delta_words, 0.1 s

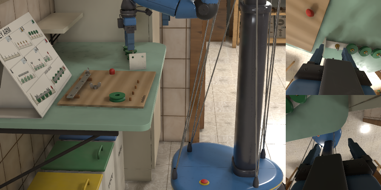R 102 466 2174, 0 100 0, 13 0 99, 94. L -67 499 1858, 0 100 1, -16 -1 99, 62. Base. Camera 597, -1 36 93, 100 2 0

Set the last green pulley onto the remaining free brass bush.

R right 0 L left 7 down 1 near 68 tipnear 1 open 4 B500500500
